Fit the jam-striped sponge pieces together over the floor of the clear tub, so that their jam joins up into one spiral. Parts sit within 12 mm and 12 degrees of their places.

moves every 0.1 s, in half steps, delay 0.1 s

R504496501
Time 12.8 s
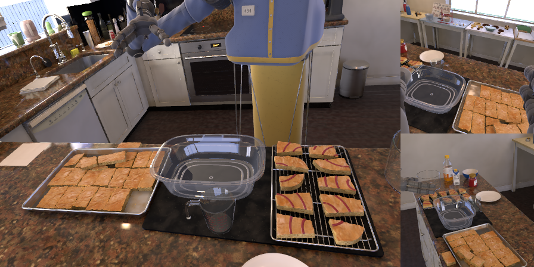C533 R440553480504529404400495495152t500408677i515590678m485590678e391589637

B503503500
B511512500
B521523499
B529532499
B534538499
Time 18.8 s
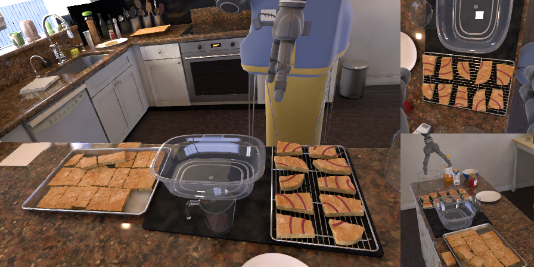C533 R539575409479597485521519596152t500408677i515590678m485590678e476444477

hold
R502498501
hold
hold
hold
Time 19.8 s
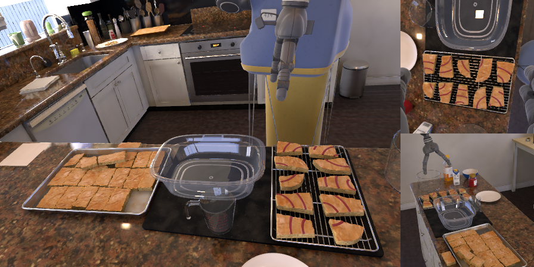C533 R539575409479597485521520596152t500408677i515590678m485590678e476444476

R507528488499496498500t500512500i500488500m500488500
R506536486498496494500t500511500i500489500m500489500
R506536486495494491500t500509499i500490499m500490499
R504536486494494487500t500507500i500489500m500489500
R503532489492494486500t500506500i500489500m500489500
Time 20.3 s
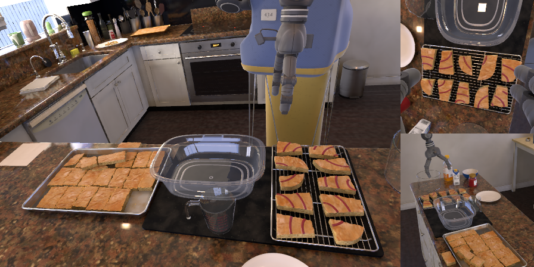C533 R541585404487597482518521596125t500425677i515572678m485572678e470452472

R504532491492492486500t500506500i500488500m500488500e449538504
R505532488492492486500t500507500i500489500m500489500e451538504
R506532486492494486500t500507500i500489500m500489500
R506534486493494490500t500508500i500488500m500488500
R506536486495492495500t500509500i500488500m500488500
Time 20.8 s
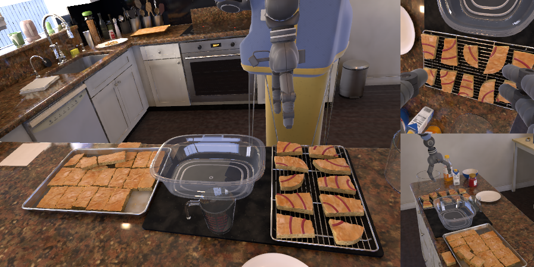C533 R541594401500597474514525596098t500435677i515555678m485555678e458462472

R508536485496492499500t500509500i500488500m500488500
R507538488498494501500t500509500i500488500m500488500
R507536488500494500500t500509500i500488500m500488500
R507538488502494501500t500509500i500495500m500495500e506526477
R506536486505494503500t500511500i500495500m500495500
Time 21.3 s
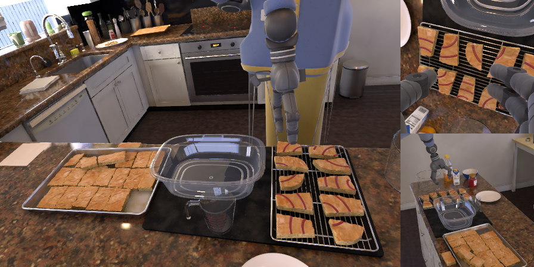C533 R543605397502597474508526596068t500448677i515538678m485538678e459470466

R507532488511494503500t500512500
R507530488517496501500t500511500
R505526488517496501500t500505499i500494499m500494499
R505528490517496501500t500503500i500499500m500499500
R506530492518496503500t500502500
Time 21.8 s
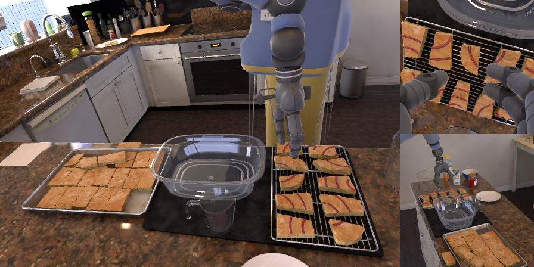C533 R543615393502599489503511599050t500461677i515534678m485534678e464476459

R506532492518496503500i500502500m500502500
R506536492515496502500
R504538493509496502500e519526478
R503536497504496501500e512522484
R502530499
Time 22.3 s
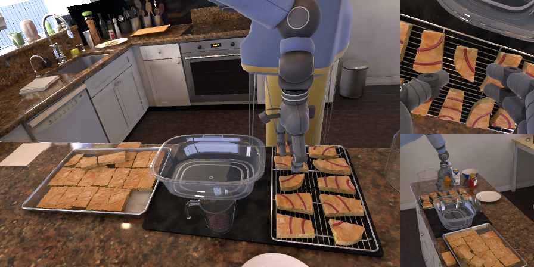C533 R544625391500600500499500600050t500463677i515535678m485535678e471483452

R502516501
hold
hold
R506514500
R508532498
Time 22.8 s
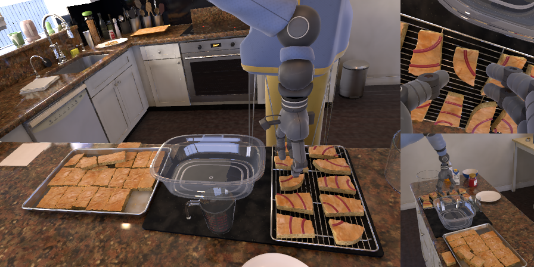C533 R544629391500600500499500600050t500463677i515535678m485535678e471486451

R506544498
R504544499
R504538499
R504532501t500505500i500496500m500496500
R502526501t500512500i500488500m500488500
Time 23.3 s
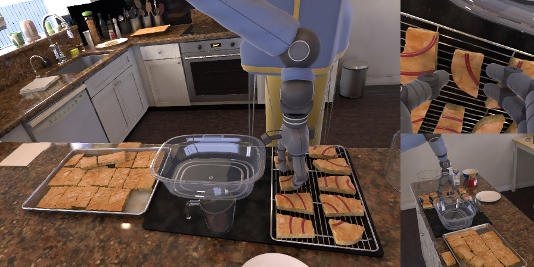C533 R545640391500600501499499600049t500464677i515535678m485535678e472494447

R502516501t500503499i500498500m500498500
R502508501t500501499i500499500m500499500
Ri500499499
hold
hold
